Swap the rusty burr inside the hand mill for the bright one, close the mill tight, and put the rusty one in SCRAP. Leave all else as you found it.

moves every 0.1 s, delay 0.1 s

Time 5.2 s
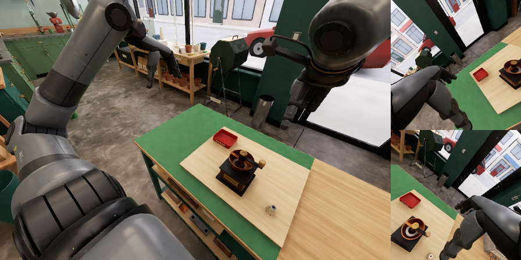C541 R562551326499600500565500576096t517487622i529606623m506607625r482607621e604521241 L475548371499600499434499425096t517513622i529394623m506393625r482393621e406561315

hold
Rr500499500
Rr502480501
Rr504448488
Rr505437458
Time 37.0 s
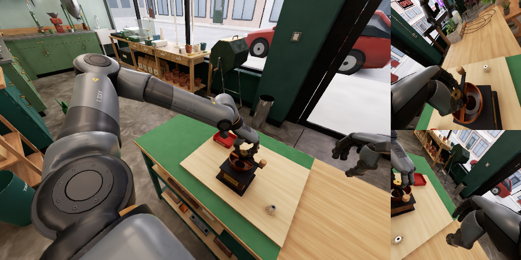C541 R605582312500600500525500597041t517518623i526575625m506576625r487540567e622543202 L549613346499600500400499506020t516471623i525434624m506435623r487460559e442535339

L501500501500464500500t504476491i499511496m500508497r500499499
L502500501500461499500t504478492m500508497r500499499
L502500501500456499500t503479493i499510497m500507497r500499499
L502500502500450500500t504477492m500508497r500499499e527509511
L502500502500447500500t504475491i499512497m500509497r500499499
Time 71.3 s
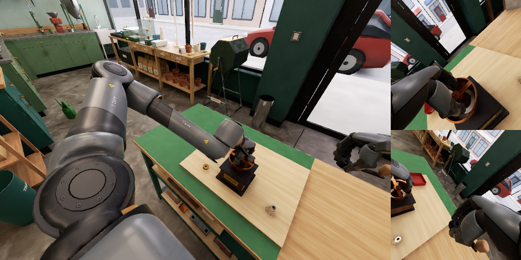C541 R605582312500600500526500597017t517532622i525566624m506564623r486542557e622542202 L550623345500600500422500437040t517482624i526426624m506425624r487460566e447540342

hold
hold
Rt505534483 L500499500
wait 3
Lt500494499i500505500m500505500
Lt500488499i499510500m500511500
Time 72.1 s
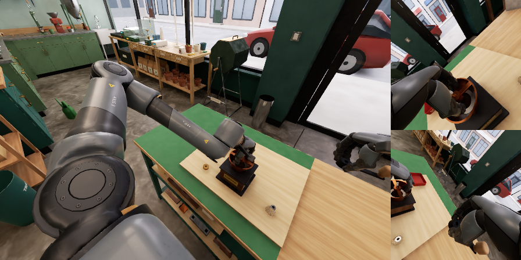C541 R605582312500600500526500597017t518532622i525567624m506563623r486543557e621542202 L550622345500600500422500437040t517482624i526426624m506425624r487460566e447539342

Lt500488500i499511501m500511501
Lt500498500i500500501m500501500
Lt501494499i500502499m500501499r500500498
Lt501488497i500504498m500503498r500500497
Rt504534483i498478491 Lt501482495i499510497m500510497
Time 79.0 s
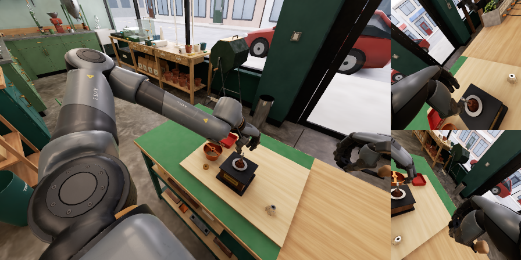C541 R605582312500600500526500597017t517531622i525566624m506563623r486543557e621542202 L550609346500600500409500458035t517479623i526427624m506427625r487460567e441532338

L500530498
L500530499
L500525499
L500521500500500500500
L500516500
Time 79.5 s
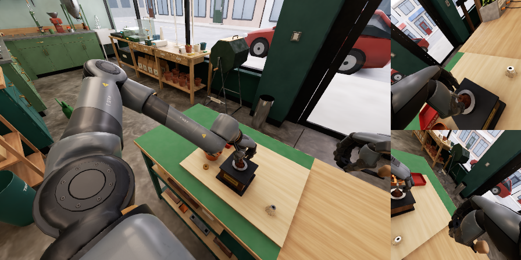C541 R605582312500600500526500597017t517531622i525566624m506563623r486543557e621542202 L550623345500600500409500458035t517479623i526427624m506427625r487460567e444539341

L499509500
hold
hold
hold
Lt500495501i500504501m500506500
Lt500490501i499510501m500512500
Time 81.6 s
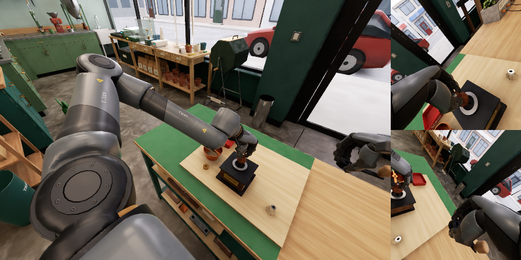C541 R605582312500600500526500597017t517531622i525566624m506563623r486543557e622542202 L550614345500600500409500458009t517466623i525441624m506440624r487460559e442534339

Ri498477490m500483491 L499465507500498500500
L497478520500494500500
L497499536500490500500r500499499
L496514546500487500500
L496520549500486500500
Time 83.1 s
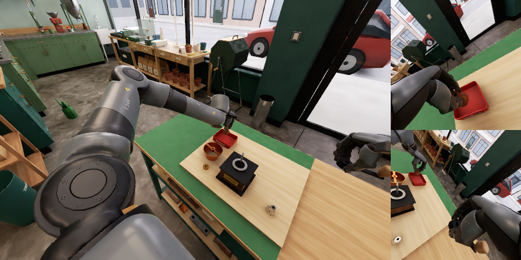C541 R605582312500600500526500597017t517531622i525565623m506563622r486543557e622542202 L544630403500600499448499415009t517466623i525441624m506440624r487458557e457544344

L500516501
L500506499
hold
L500499499
hold
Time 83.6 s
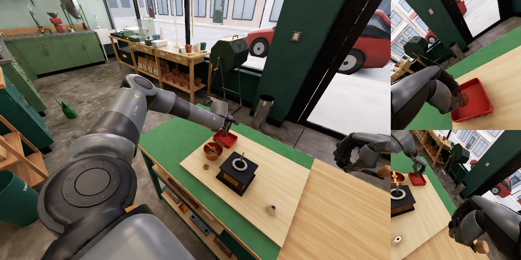C541 R605582312500600500526500597017t517531622i525565623m506563622r486543557e622542202 L544637406500600500450500413009t517466623i525441624m506440624r487458557e460549345

hold
L501507500e503500500
L501515499
L501521499
L500523500
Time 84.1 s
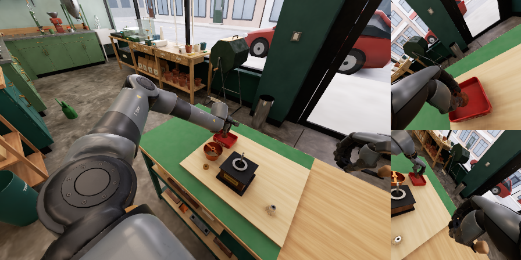C541 R605582312500600500526500597017t517531622i525565623m506563622r486543557e622542202 L544641406500600500450500414009t517466623i525441624m506440624r487458557e461550346

L500519500
L500512500
L500505500
hold
hold
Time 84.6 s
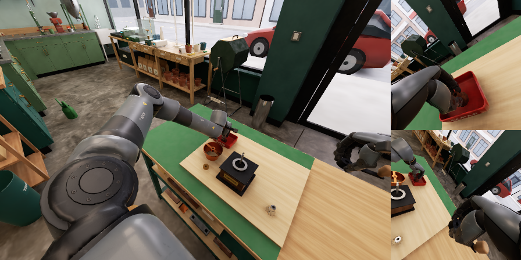C541 R605582312500600500526500597017t517531622i525565623m506563622r486543557e622542202 L544649406500600500450500413009t517466623i525441624m506440624r487458557e463556345

L500501499
hold
Lt501490497i500504499m500505498r500499500
Lt500497499i500501499m500502499r500499500
Lt500501500i500499500m500499500r500501500
Lt500501500i500499500m500499500r500501500
Lt500502500i500498500m500498500
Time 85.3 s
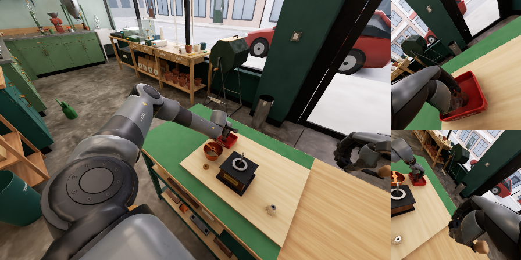C541 R605582312500600500526500597017t517531622i525565623m506563622r486543557e621542202 L544649406500600500450500414011t517467623i525440624m506440624r486457557e463556346

Lt500502500i500498500m500497500
Lt500506500i501494500m500493500r500500502
Lt500508501i501492501m500490501r500501505
Lm500493501r500501507
Lr500502506
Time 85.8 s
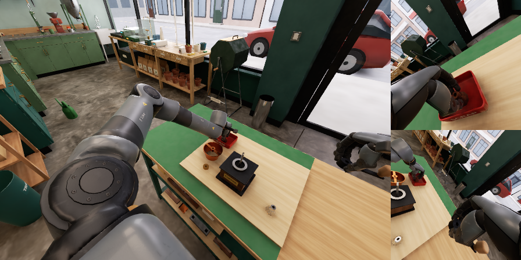C541 R605582312500600500526500597017t517531622i525565623m506563622r486543557e621542202 L544650406500600500450500414023t517473623i525434624m506433624r487458558e463556345

Rt507537481 Lr500501505
Li500499500
L500498500
L500491500r500500501
L501482498
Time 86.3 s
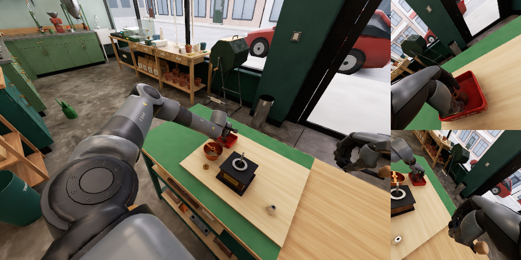C541 R605582312500600500526500597017t518531622i525566623m506563622r486543557e621542202 L544649406500600500450500414031t517477624i526430625m506429625r487460566e463556345

L507475490500502500500
Re500499500 L514472481500504500500e497481500
L522477470500506500500e502485500
L527483462500507500500e504491500
L530486458500508500500e507492500
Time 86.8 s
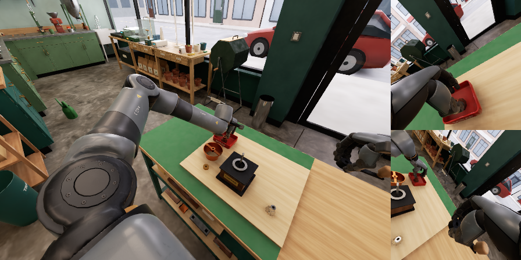C541 R605582312500600500526500597017t518531622i525566623m506563622r486543557e622542202 L551638398500600500445500416031t517477624i526430625m506429625r487460566e462549345

L530486459500508500500
L529486459500508501500
L528487457500509500500
L524490454499509500500e511496500
Re500504500 L521492452499509500500e511494500
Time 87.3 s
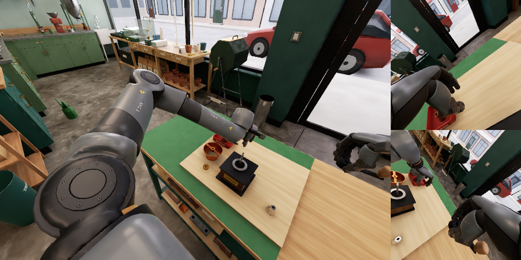C541 R605582312500600500526500597017t518531622i525566623m506563622r486543557e621542202 L567630375500600501433501426031t517477624i526430625m506429625r487460566e466546345

L518495451500509500500e513497499
L514498449500509500500e511499499
L511498448500509500500e508501500
L506502449500508500500e508504500
L503505448499508500500e511504499
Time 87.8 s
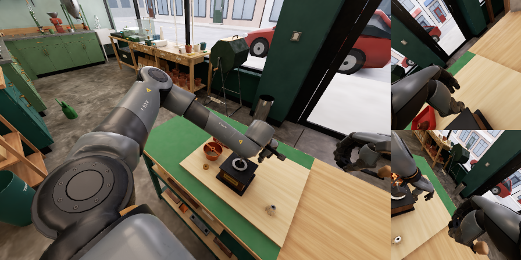C541 R605582312500600500526500597017t518531622i525566623m506563622r486543557e621543202 L576627347500600501421500439031t517477624i526430625m506429625r487460566e472545345

L500507448499509500500
L500506448500509500500
Rt505537481 L500507449500508500500
L499510452500507501500
L499514459500506501500e518512497
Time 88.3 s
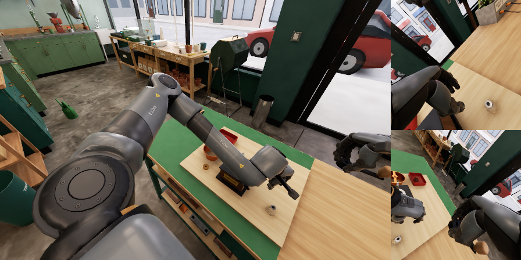C541 R605582312500600500526500597017t518531622i525566623m506563622r486543557e622543202 L577630318500600501412501452031t517477624i526430625m506429625r487460566e479549345

L500517475499504500500e512511497
L500517492
L499512500
hold
hold
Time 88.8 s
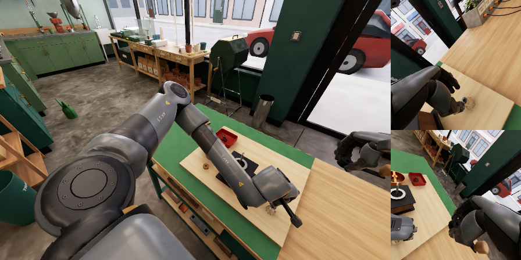C541 R605581312500600500526500597017t517531622i525566623m506563622r486543557e621543202 L576637307500600500410500457031t517477624i526430625m506429625r487460566e484554344

hold
L501505500
L501512500
L500519501
L500523501
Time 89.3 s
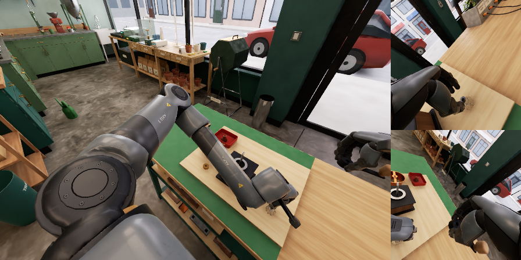C541 R605581312500600500526500597017t517531622i525566623m506563622r486543557e622543202 L577640307500600500410500457031t517477624i526430625m506429625r487460566e484556344

L500520500
L500515500e503506498
L500508499e502501499
Le499501500
L499500500
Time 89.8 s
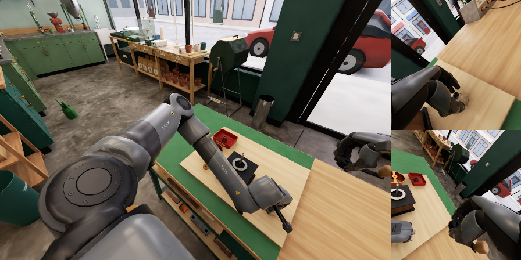C541 R605582312500600500526500597017t517531622i525566623m506563622r486543557e622543202 L577650307500600500410500457031t517477624i526430625m506429625r487460566e486562342

hold
hold
hold
Lt500494500i499506500m500506500
Lm500511500
Lt500494500i499506500m500506500
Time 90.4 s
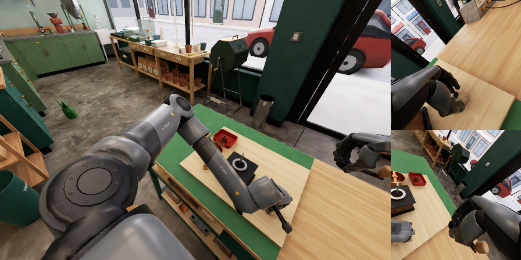C541 R605582312500600500526500597017t517531622i525566623m506563622r486543557e622543202 L577650307500600500410500457029t517476624i526431625m506430625r487460566e486563342

Lt500495500i499506500m500506500
Lt500495500
Lt500498499i500502499m500502499
Lt501493498i500504499m500504498r500499499
Lt501489496i500505498m500506497r500500497
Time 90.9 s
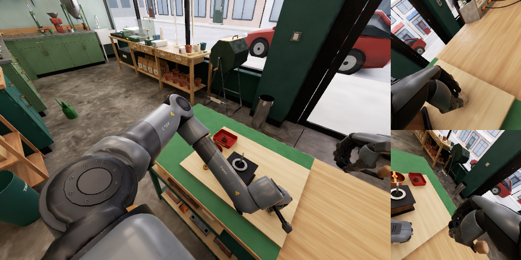C541 R605582312500600500526500597017t517531622i525566623m506563622r486543557e622543202 L577650307500600500410500457013t517469624i525439625m506439625r487460566e486563342

L500495500t501491498m500505499
L500487500t501491497m500505498r500500497
L498477504r500500497
L492468510r500500497
L487462517t500490497i500505498m500505498r500500497e478469507
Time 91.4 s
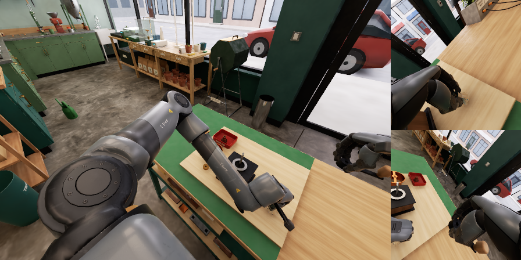C541 R605582312500600500526500597017t517531622i525566623m506563622r486543557e621543202 L576645308500600500410500457010t517467623i525440624m506441624r487460562e484559343

L483461522t501488497i500506498m500506498r500500497e472465505
L481461525500501500500t501487496i499507498m500506497e467468502
L481462526r500499498e466468499
L481461527
L481461526r500499499
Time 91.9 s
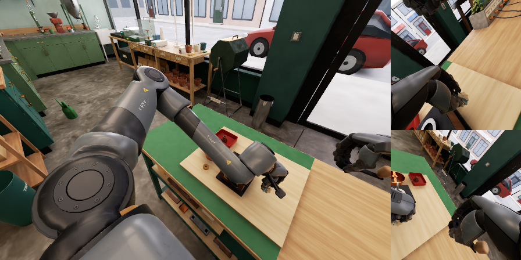C541 R605582312500600500526500597017t517531622i525566623m506563622r486543557e622543202 L568624320500600500409500458009t517466623i525440624m506441624r487460558e467542345

L481462525
L481461526r500499499
L481461527
L481461526
L482465525
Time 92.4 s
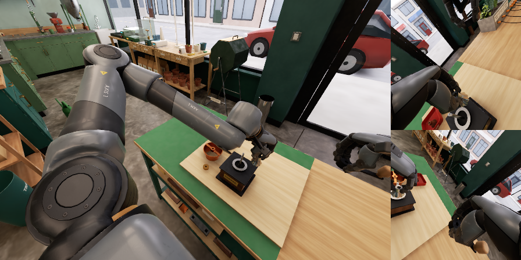C541 R605582312500600500526500597017t517531622i525566623m506563622r486543557e622543202 L557603335500600500409500458009t517466623i525440624m506441624r487458557e448529340

L483470524
L487484518
L494503509
L499511502
L501507500
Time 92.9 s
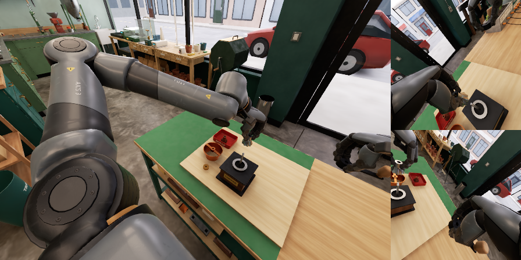C541 R605582312500600500526500597017t517531622i525566623m506563622r486543557e622543202 L550592345500600499409500458009t517466623i525440624m506441624r487458557e438526335

hold
hold
hold
hold
L500505500500500499500
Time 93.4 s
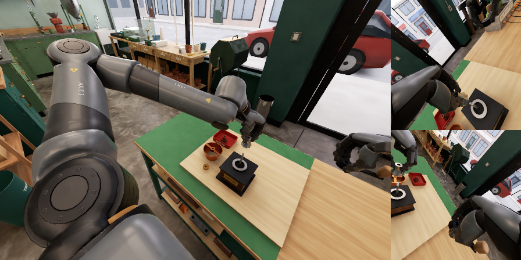C541 R605582312500600500526500597017t517531622i525566623m506563622r486543557e622543202 L550593346500600500409500458009t517466623i525440624m506441624r487458557e438526335

L500511500500500498500
L499518500500500497500e499505501
L498522499500500497500e499505501
L499518499500500498500
L499513499
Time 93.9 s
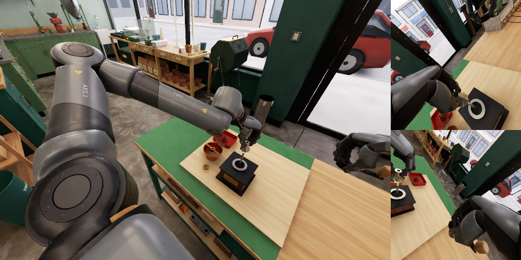C541 R605582312500600500526500597017t517531622i525566623m506563622r486543557e622543202 L549601345504600500409503458009t517466623i525440624m506441624r487458557e438528336

L500507500
hold
hold
L499499499
hold
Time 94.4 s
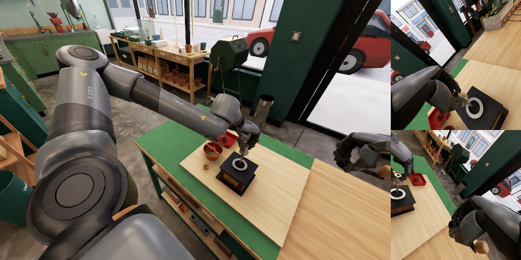C541 R605582312500600500526500597017t517531622i525566623m506563622r486543557e622543202 L549604345504600499409504458009t517466623i525440624m506441624r487458557e438530336

L499503500
L500506501
L500508500t500488496m500506498r500499500
L500509500
L500509500
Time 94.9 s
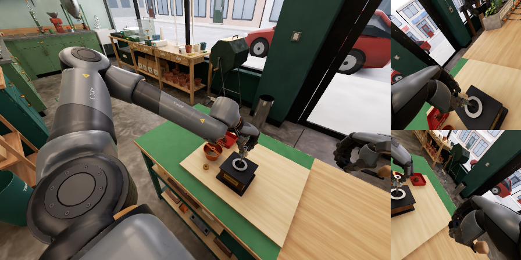C541 R605582312500600500526500597017t517531622i525566623m506563622r486543557e622543202 L549607345504600499409504458009t517466623i525440624m506441624r486457557e438531337

L499508500
L499505500
hold
hold
L500499499
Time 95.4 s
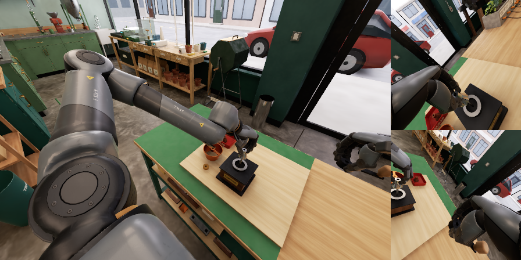C541 R605582312500600500526500597017t517531622i525566623m506563622r486543557e622543202 L549610345504600499409504458009t516466623i525441624m506440624r486457557e439532337

hold
hold
L500506500
L500514500
L500522500
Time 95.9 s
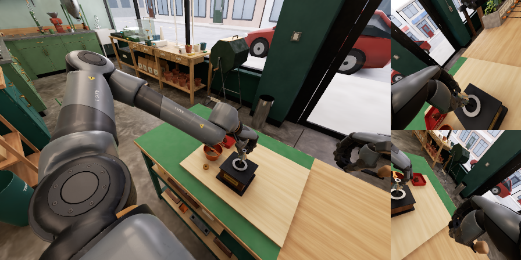C541 R605582312500600500526500597017t517531622i525566623m506563622r486543557e622543202 L549612345504600500409504458009t516466623i525441624m506440624r486457557e440533338

L500526500
L499527500
L499525500
L500518500
L499512500
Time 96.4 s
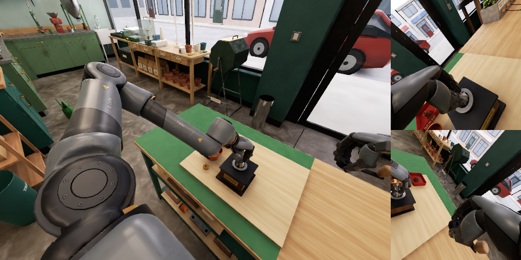C541 R605582312500600500526500597017t517531622i525566623m506563622r486543557e622543202 L549626345504600499409504458009t516466623i525441624m506441624r486457557e442540340

L499506500
hold
Lt502488496i499507497
hold
Lt502491497i500505498m500505498
Lt500497500i500502500m500501500
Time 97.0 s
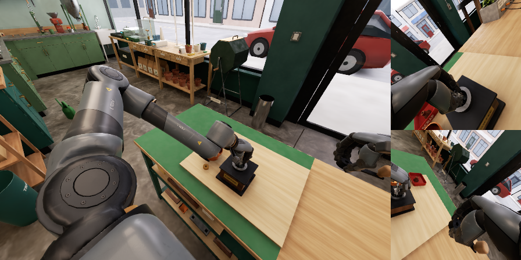C541 R605582312500600500526500597017t517531622i525566623m506563622r486543557e622543202 L549628345505600500409504458009t516467623i525441624m506441624r486457557e443542341

Lt499500500i500499500m500499500
Lt499501500i500498500m500498500
Lt500501499i500498500m500497500
Lt500502499i500497500m500497500
Lt500506500i501494500m500492501r500501501
Lt500511501i501488500m500485501r500501505
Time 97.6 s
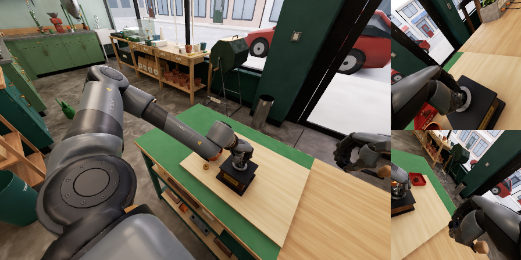C541 R605582312500600500526500597017t517531622i525566623m506563622r486543557e622543202 L549628345504600500409504458014t516469623i525438624m506439623r486457557e443542341

Lt501509501m500489501r500503507
Lm500494500r500502507
Lr500501505
Lt500501500r500500503
L500498500
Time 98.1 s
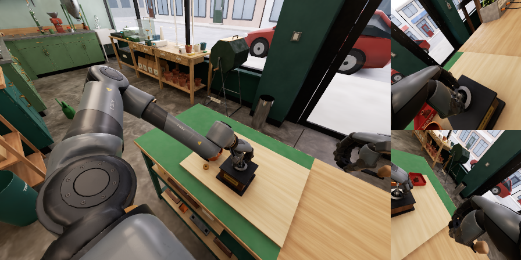C541 R605582312500600500526500597017t517531622i525566623m506563622r486543557e622543202 L549628345504600499409504458036t517479623i526426624m506426624r487460565e443542341

L500492500r500500501e499493499
L500484500e498488497
L500474500e495485495
L500467499e492483494
L500464499e492482493
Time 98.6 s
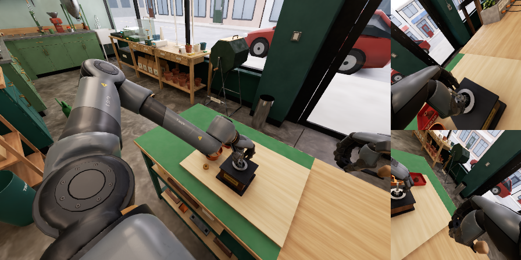C541 R605582312500600500526500597017t517531622i525566623m506563622r486543557e622543202 L549621345505600499409504458037t517480623i526426624m506426624r487460566e442537340

L498466501e491484492
L490479513e487489491
L481493525
L475506533500500501500
L472514537500500502500
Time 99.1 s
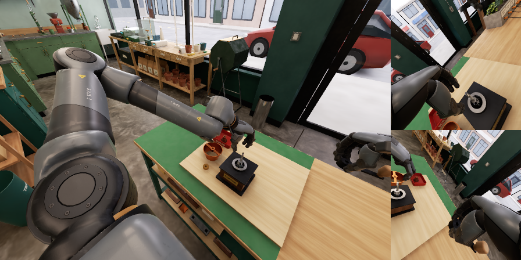C541 R605582312500600500526500597017t517531622i525566623m506563622r486543557e621543202 L545608351504600500409504458037t517480623i526426624m506426624r487460567e435531335

L472517537
L472517537501500502500
L472518537
L474520534500499501500
L481528524500499501500e507503505
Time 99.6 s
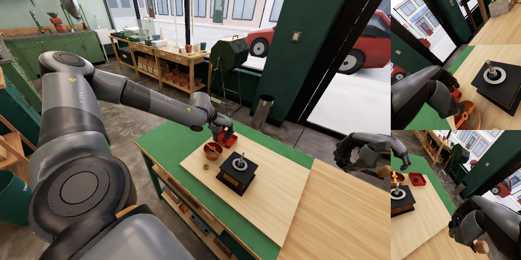C541 R605582312500600500526500597017t517531622i525566623m506563622r486543557e622543202 L529617371501600500409501458037t517480623i526426624m506426624r487460567e430532332

L490535514e512507509
L497530506
L499521501
L500510499
hold
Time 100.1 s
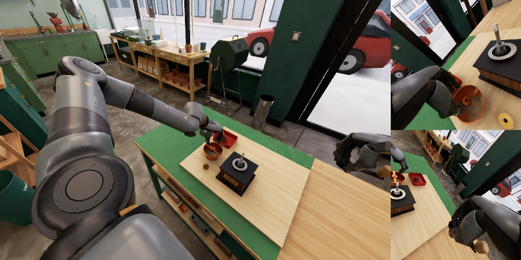C541 R605582312500600500526500597017t517531622i525566623m506563622r486543557e621543202 L524632379500600500410500457037t517480623i526426624m506426624r487460567e433536335

hold
hold
L500505500500498501500
L500511500500495501500
L500518500500493500500
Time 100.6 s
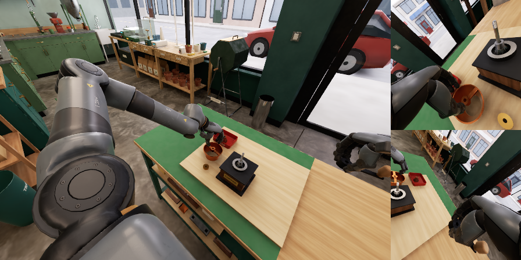C541 R605582312500600500526500597017t517531622i525566623m506563622r486543557e622543202 L524634378500600500410500456037t517480623i526426624m506426624r487460567e434537336

L499523500500493499500
L500522499500496499500
L500517500500498500500
L500509500
hold
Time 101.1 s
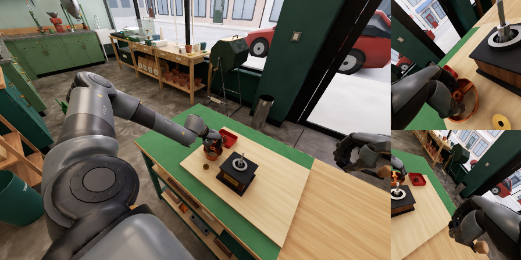C541 R605582312500600500526500597017t517531622i525566623m506563622r486543557e622543202 L524644378500600500415500448037t517480623i526426624m506426624r487460567e435545338

hold
hold
Lt500497500i500502500m500502500
Lt500492500i499507500m500508500
Lt500490500i499511500m500511500
Lt500499500i500499500m500501500
